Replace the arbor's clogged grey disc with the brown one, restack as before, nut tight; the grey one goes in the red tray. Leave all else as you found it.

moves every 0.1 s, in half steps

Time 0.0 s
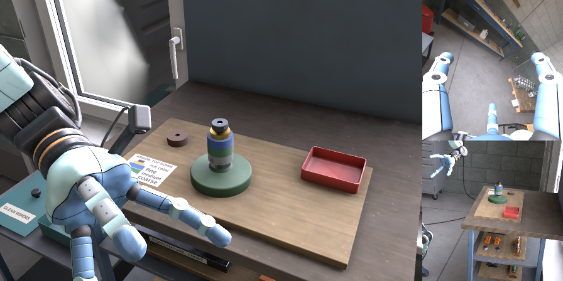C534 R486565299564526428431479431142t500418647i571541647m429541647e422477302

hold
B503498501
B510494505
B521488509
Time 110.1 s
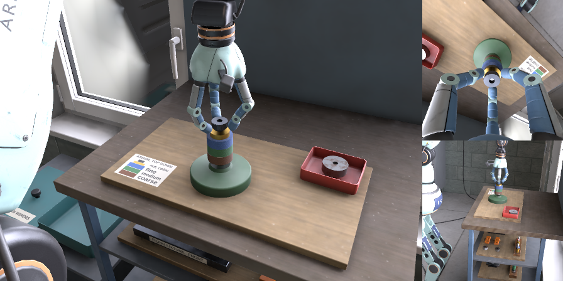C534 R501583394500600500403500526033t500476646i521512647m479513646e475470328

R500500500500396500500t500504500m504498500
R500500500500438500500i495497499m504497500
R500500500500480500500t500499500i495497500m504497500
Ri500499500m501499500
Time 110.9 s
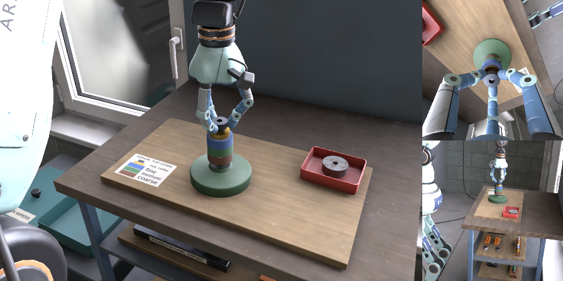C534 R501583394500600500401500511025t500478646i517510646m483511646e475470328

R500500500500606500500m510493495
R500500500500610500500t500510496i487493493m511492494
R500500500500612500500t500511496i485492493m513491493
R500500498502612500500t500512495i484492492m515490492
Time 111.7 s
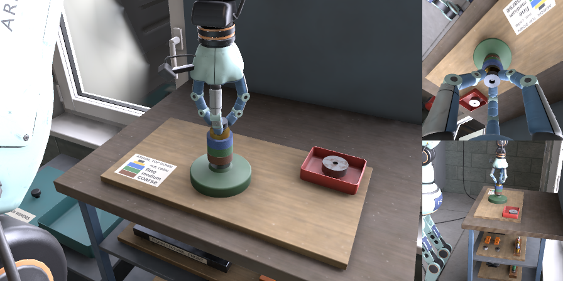C534 R502583394500600500521500598024t500479646i516511646m483511646e475470328

R498500498502610500500
R498500498500610502500
R498500498500612502500
R498500498502612500500
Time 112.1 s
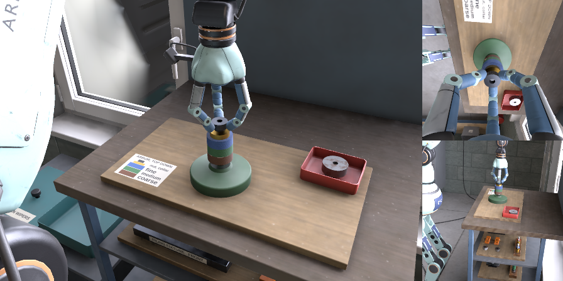C534 R502583394500600500581500559024t500479646i516511646m483511646e475470329

R498500498502610500500
R498500498500610500500
R498500500500612500500
R496500499500612500500
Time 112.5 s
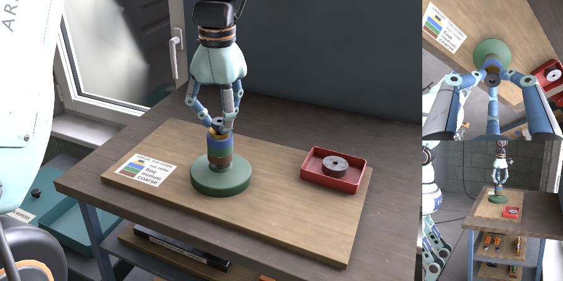C534 R502583394500600500595500470024t500479646i516511647m483511646e475470328

R496500499502610500500
R498500500502612500500
R498500500500610500500
R498500502500612500500
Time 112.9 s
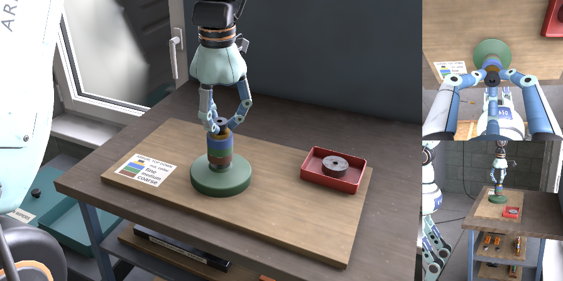C534 R502583394500600500541500409024t500479646i517511647m483511646e475470328

R498500502502610500500
R498500502502604500500t500509496i487493493m511492494
R498500502500566500500t500503499i496497498m504497498
R498500502500524500500t500499500i501501500m499501500
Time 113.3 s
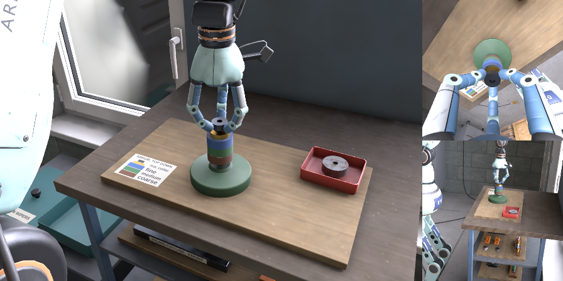C534 R502583394500600500482500402026t500478646i518511647m483511646e475470328

Rt500497500i502502500m497501500
Rt500495500i503502500m495502500
R500500500500500500500
Rt500499500
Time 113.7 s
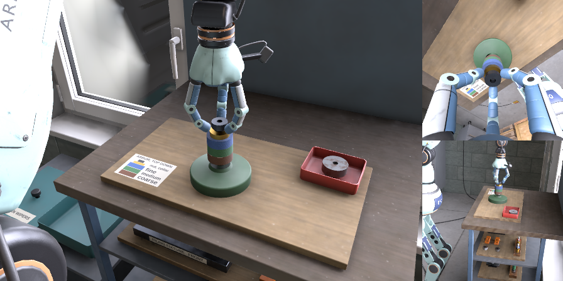C534 R501583394500600500482500402035t500474646i521513647m479513646e475470328

R500500500500492500500i503501500m498501500
R500500500500454500500t500499500m498500500
R500500500500412500500t500499500
R500500500500394500500
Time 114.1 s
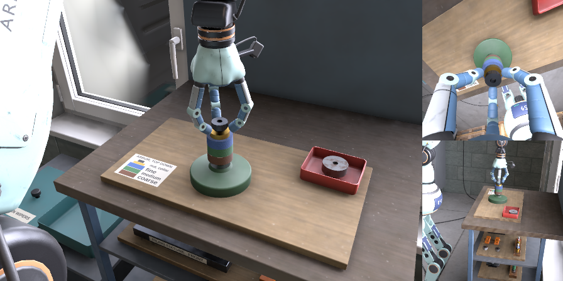C534 R501583394500600500526500403038t500473646i523514647m477514646e475470328

R500500500498390500500
R500500500498390500500
R500500500500388500500
R500500500500388500500
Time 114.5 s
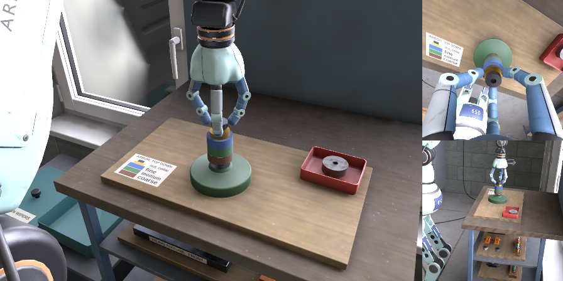C534 R501583394500600500589500454038t500473646i524514647m477514646e475470328

R500500500500388500500
R500500500498390500500
R500500500498390500500
R500500500500390500500
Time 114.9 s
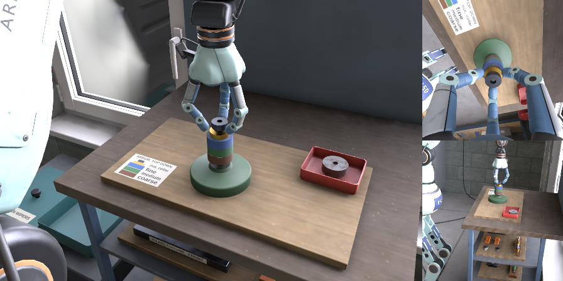C534 R501583394500600500593500536038t500473646i524514647m477514646e475470328

R500500500500390500500
R500500500498390500500
R500500500498390500500
R500500500500388500500
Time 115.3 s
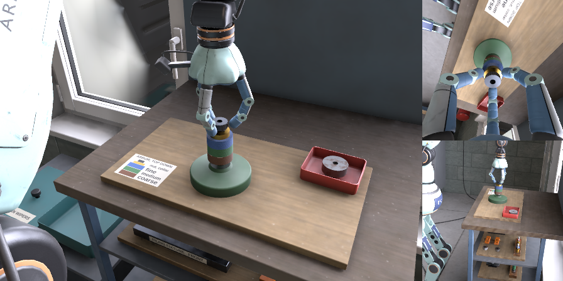C534 R501583394500600500545500589038t500473646i524514647m477514646e475470328

R500500500500390500500
R500500500498390500500
R500500500498390500500
R500500500498388500500
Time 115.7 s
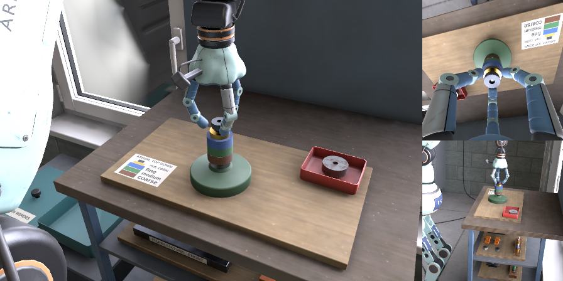C534 R501583394500600500455500589038t500473646i524514647m477514646e475470328

R500500500498390500500
R500500500500390500500
R500500500500390500500t500504500i495497499m504498500
R500500500500390500500
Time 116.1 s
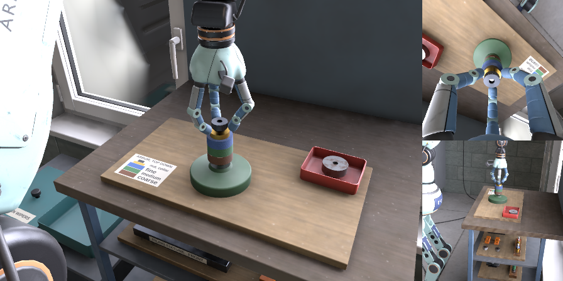C534 R501583394500600500404500527034t500475646i521513647m479513646e475470328

R500500500498398500500t500504500m504498500
R500500500498436500500i496497500m504497500
R500500500500478500500t500499500i496498500m504497500
Ri496498500m501499500
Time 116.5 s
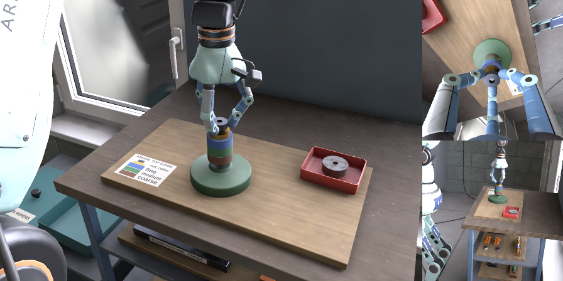C534 R501583394500600500401500487028t500476647i518511647m482510647e475470328

R500500500t500505498i495497497m505497497
R500500500500508500500t500511496i489494494m511494494
R502500500500546500500t500514495i485491491m517491491
R500500500500588500500m516491492
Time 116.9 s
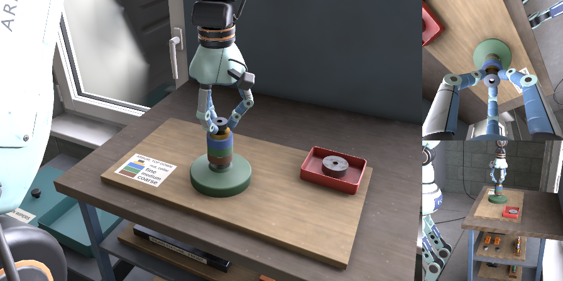C534 R502584394500600500401500511024t500479646i517510646m483511646e475470328

R500500500502606500500m515490492
R500500500502610500500i485492492
R500500500500612500500
R500500500500612500500
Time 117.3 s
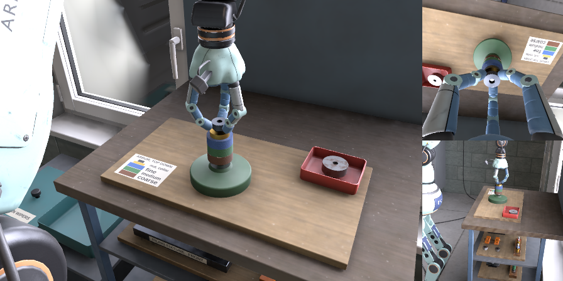C534 R502584394500600500441500581024t500479646i517510646m483511646e475470329

R500500498500610500500
R500500498502610500500
R500500498502612500500
R498500498500612500500
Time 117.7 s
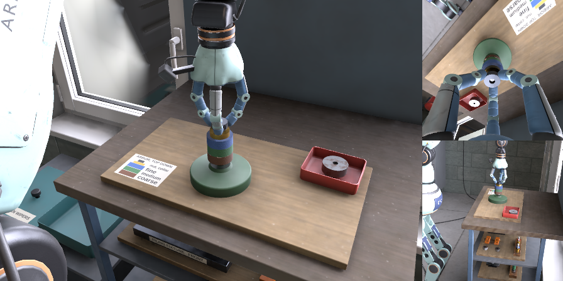C534 R502584394500600500521500598024t500479646i517510646m483511646e475470328

R498500498500612500500i485492492m514488492
R498500498502612500500
R498500498502610500500
R498500498502610500500
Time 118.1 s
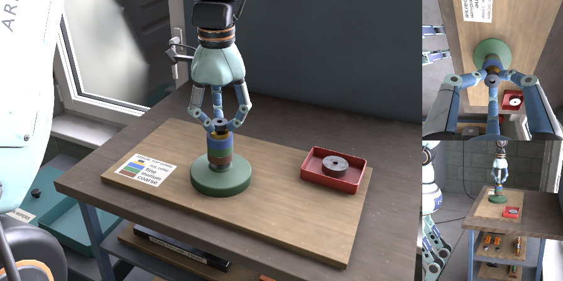C534 R502584394500600500587500550024t500479646i516511646m483511646e475470329

R498500500502610500500
R498500500502610502500
R498500498500612502500
R498500500500612500500
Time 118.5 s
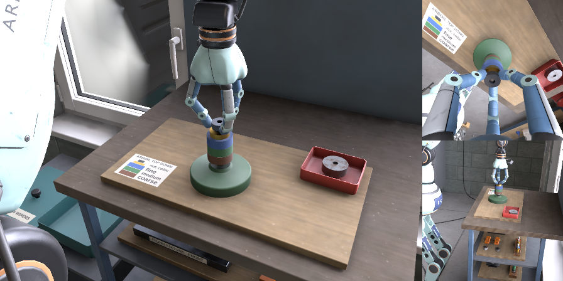C534 R502584394500600500595500470024t500479646i517511646m483511646e475470329

R496500499500610500500
R496500499502610500500
R498500500502610500500
R498500500500610500500i484492492
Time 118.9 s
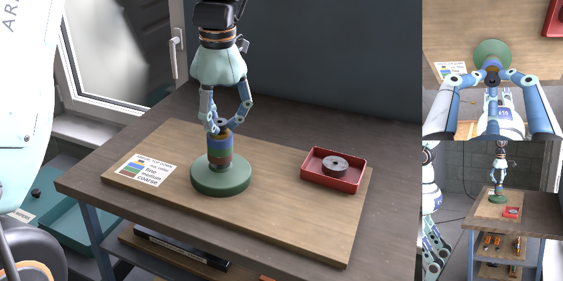C534 R502584394500600500541500409024t500479646i517510646m483511646e475470328

R498500500500610500500
R498500502500602500500t500508496i487494494m511491494
R498500502500566500500t500503499i496498498m504497498
R498500502500526500500t500499500i501500500m499501500
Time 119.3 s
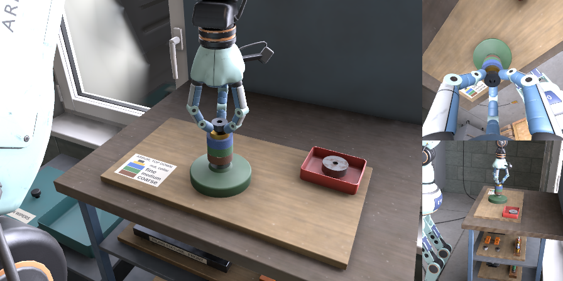C534 R502584394500600500482500402026t500478646i518511646m483512646e475470329

Rt500497500i503502500m497501500
Rt500496500i503502500m496502500
Rm497501500
Rt500499500m498501500
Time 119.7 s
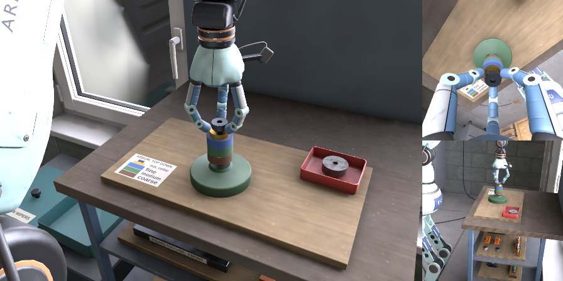C534 R501584394500600500481500402033t500475646i521512646m480513646e475470329

R500500500500492500500t500499500i502501500m498501500
R500500500500452500500m498500500
R500500500500412500500m498500500
R500500498500394500500t500499500
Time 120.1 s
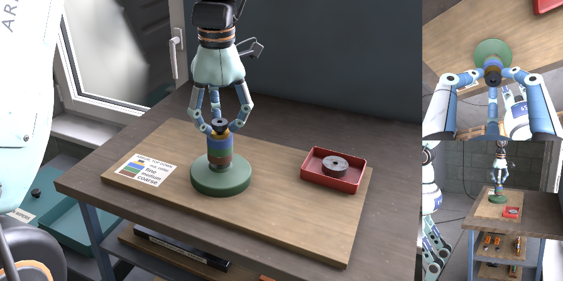C534 R501584394500600500525500403037t500474646i523513646m478514646e475470329

R500500498500390500500
R500500500500388500500
R500500502500388500500
R500500500500390500500
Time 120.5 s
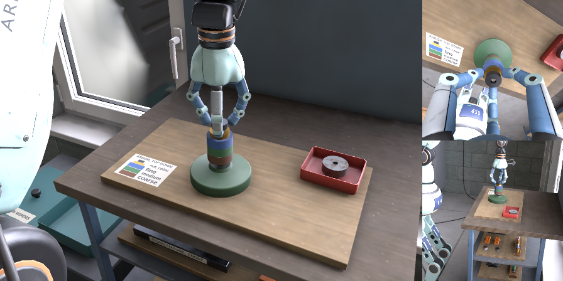C534 R501584394500600500589500455037t500473646i523513646m477514646e475470329

R500500500498388500500
R500500500498390500500
R500500500500388500500
R500500500500390500500
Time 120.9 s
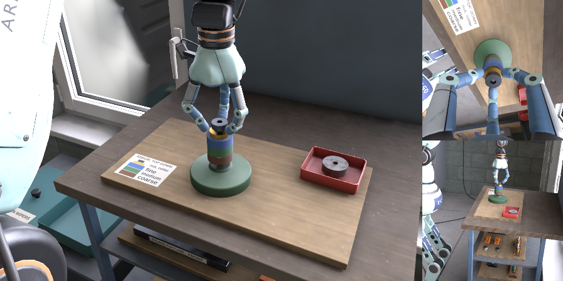C534 R501584394500600500593500536037t500473646i523513646m477514646e475470329

R500500500500390500500
R500500500500390500500
R500500500498388500500
R500500500498390500500
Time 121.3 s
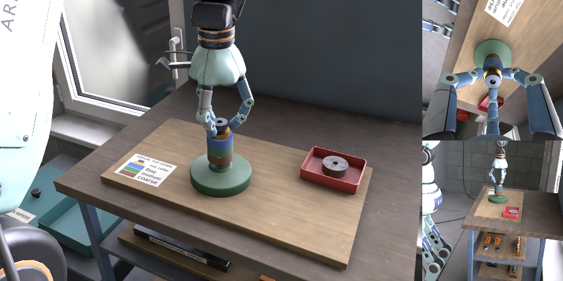C534 R501584394500600500536500593037t500473646i523513646m477514646e475470329

R500500500500390500500
R500500500500390500500
R500500500498390500500
R500500500498390500500
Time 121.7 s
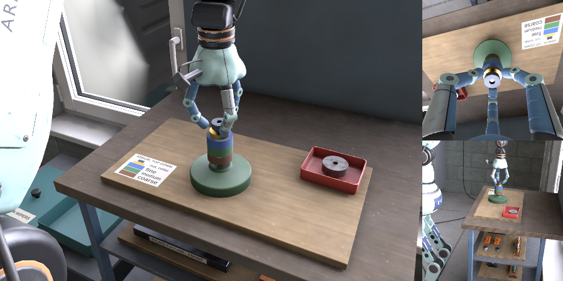C534 R501584394500600500465500594037t500473646i523513646m477514646e475470329

R500500500500390500500
R500500500500390500500
R500500500500388500500
R500500500498390500500
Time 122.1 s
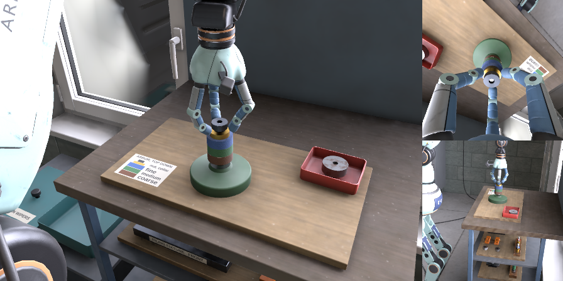C534 R501584394500600500403500526037t500473646i523513646m477514646e475470329

R500500500498390500500
R500500500500390500500
R500500500500388500500t500504500i496498500m504497500
R500500500500390500500
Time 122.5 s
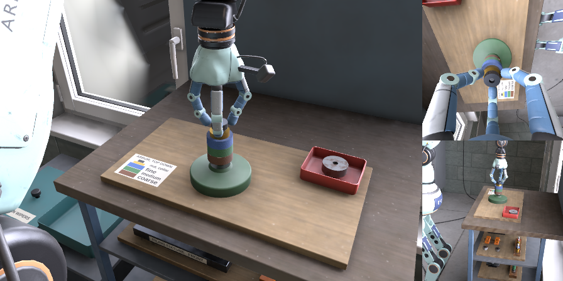C534 R501584394500600500416500446033t500475646i521513646m479512646e475470329

R500500500500398500500t500504500i496498500
R500500500500436500500t500504500i496497500m504498500
R500500500500478500500t500499500i496497500m504498500
Rt500499500i501500500m504498500
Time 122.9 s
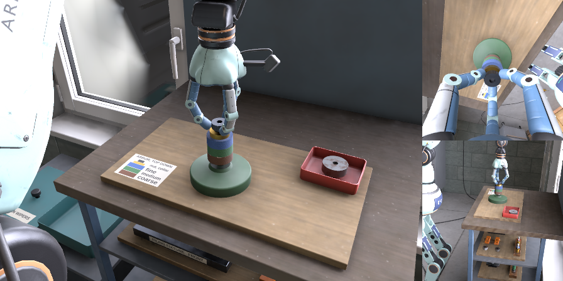C534 R501584394500600500443500418028t500476647i518511647m482510647e475470329

Rt500503499i497497498m503498499
R500500500500508500500t500509497i490494495m509495495
R502500500500546500500t500511496i487492494m511494494
R502500500500586500500
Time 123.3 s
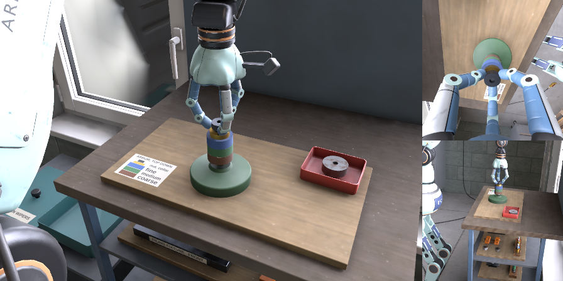C534 R501584394500600500425500434025t500478646i518511646m484510646e475470329

R500500500500604498500
R500500500500608498500i488493494m511493494
R500500498502608500500t500511496i486492493m513492493
R500500498502610500500t500512495i485491492m514491492
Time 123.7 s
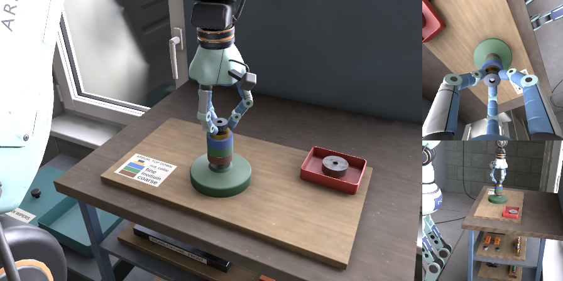C534 R502584394500600500400500508025t500479646i517511646m484510646e475470329

R500498498500610500500t500513495i484490492m515491492
R500498498500608502500
R498500498502606500500
R498500498502608500500
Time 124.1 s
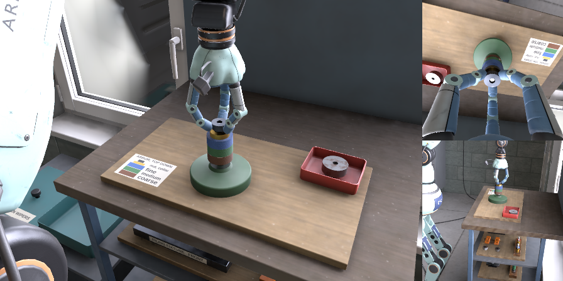C534 R502584394500600500438500579024t500479646i517511646m483510646e475470329

R498500498500608500500
R498500498500608502500
R498500498502608502500
R498500498502608500500
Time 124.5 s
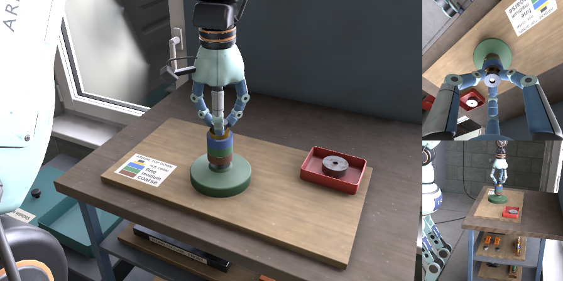C534 R502584394500600500516500599024t500479646i517511646m483510646e475470329

R496500497500608500500
R496500499500608500500
R498500500500608500500
R498498500502608500500
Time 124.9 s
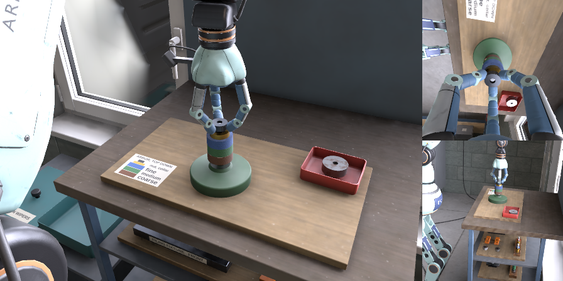C534 R502584394500600500582500557024t500480646i517512646m483510646e475470329

R496500499502608500500
R498500500502604500500
R498498502500580502500
R498498502500554502500
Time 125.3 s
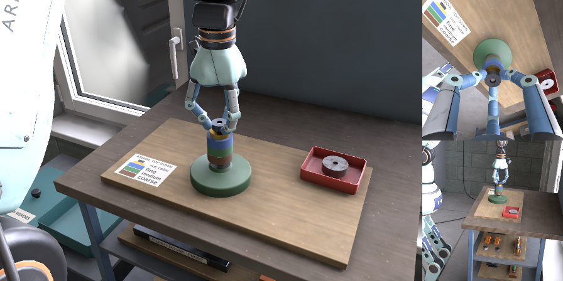C534 R502584394500600500600500497024t500480646i517512647m484511646e475470329

R498500502500542500500t500510495i486490492m514490492
R498500502500538498500t500511495i484489491m515489491
R498500502500538500500
R498498502502538500500
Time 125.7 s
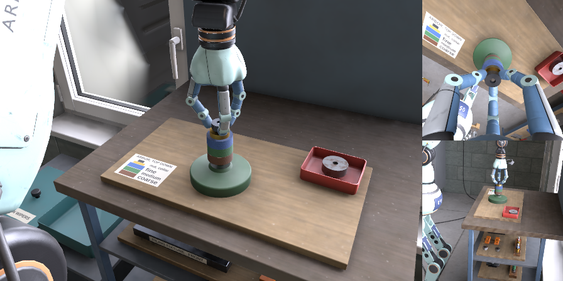C534 R502584393500600500593500464024t500480646i517511647m484511646e475470329

R498500502502538500500i484490491
R498500502500538500500
R498498502500538500500
R498498502500540500500
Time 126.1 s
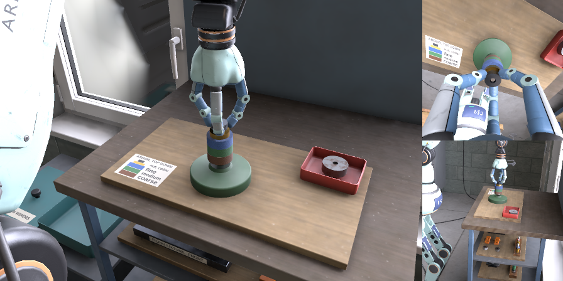C534 R502584393500600500579500439024t500480646i518510647m485511646e475470329

R500500502500540500500
R500500502500538500500i481493491m513488492
R500498502500538500500
R500498502502536500500
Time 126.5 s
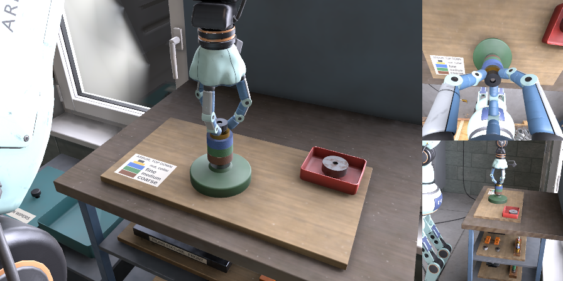C534 R502584394500600500558500418024t500480646i519509647m485512646e475470329

R500500502502528500500
R500500500500518500500i480495491m512486492
R500498502500514500500
R500498502500514500500m511485492
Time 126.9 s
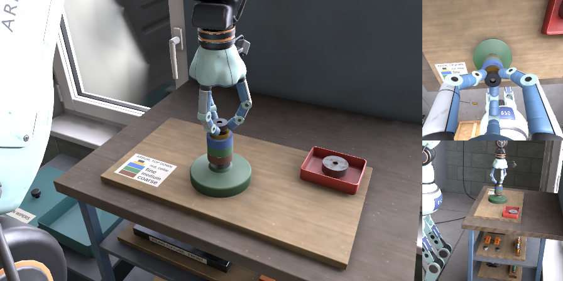C534 R502584394500600500546500411024t500480646i519509647m485513646e475470329

R500500500500514500500i479496491m511484492
R500500500500514500500
R500500500500498500500i479497491
hold
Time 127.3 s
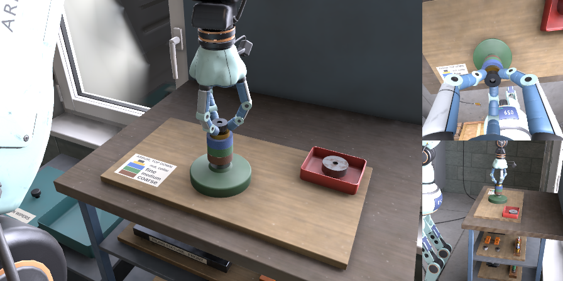C534 R502584394500600500544500410024t500480646i518510647m485512646e475470329

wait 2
Ri479498491m511484492
R500500500500502500500
R500500500500510500500
R500500500500518500500
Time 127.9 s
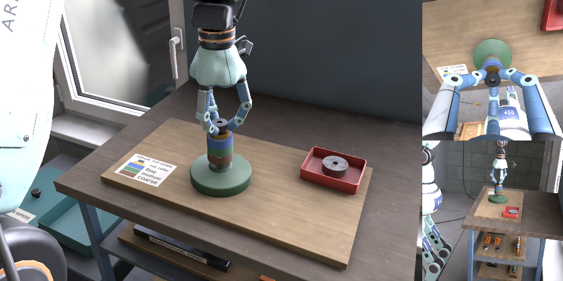C534 R502584394500600500542500409024t500480646i518510647m484512646e475470329

R500500500500516500500
R500500500500512500500i479499491m510483492
R500500500500498500500
hold
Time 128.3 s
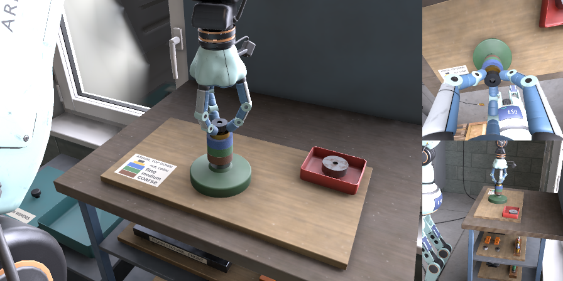C534 R502584393500600500538500407024t500479646i515514646m484511646e475470329

Ri482495491m511483491
hold
Rt500513494i488490492m511485491
Rt500510496i491492495m510491494
Rt500503499i497498499m503496499
R500500502500500500500t500499500i500501500m499501500
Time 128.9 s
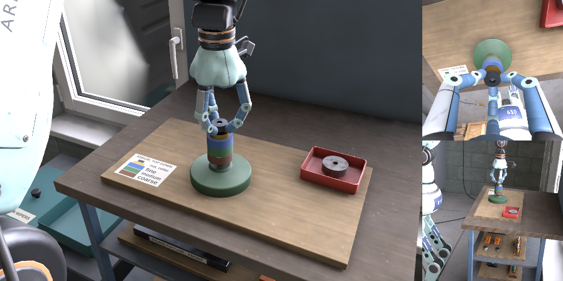C534 R502584393500600500538500407025t500478646i513516646m484511646e475470329

Rt500497500i502502500m497501500
R500498502t500495500i504502500m495502500
R500488500507500497500t500483500i518506500m483508500
R500478498513502494500t500474500i528509500m475514500
